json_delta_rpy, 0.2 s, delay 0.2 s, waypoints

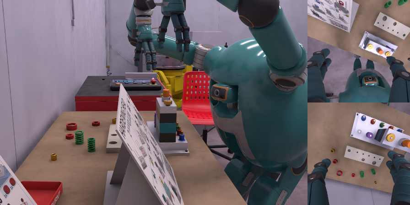R 398 -178 280, 0 0 -100, -2 100 0, 124, tips 0 -71 146, 12 70 147, -12 70 147. L 426 101 366, 0 0 -100, 1 -100 0, 123, tips 0 71 146, 12 -70 147, -12 -70 147. Base. Camera 876 960 414, -41 -89 -22, -91 41 1

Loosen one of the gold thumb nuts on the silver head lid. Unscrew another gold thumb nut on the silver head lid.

{"right": {"position": {"x": -9.9, "y": 26.5, "z": -10.0}, "rotation": {"roll": -0.1, "pitch": 0.0, "yaw": 5.3}, "grip": 0.73, "thumb": {"thumb_x": 0.0, "thumb_y": 14.3, "thumb_z": -0.3}, "index": {"index_x": 0.0, "index_y": -19.6, "index_z": -0.2}, "middle": {"middle_x": 0.0, "middle_y": -19.6, "middle_z": -0.2}}, "left": {"position": {"x": -8.3, "y": -18.2, "z": -30.0}, "rotation": {"roll": 0.0, "pitch": -0.1, "yaw": -0.4}, "grip": 0.73, "thumb": {"thumb_x": 0.0, "thumb_y": -13.2, "thumb_z": 0.0}, "index": {"index_x": 0.0, "index_y": 19.1, "index_z": -0.1}, "middle": {"middle_x": 0.0, "middle_y": 19.1, "middle_z": -0.1}}}
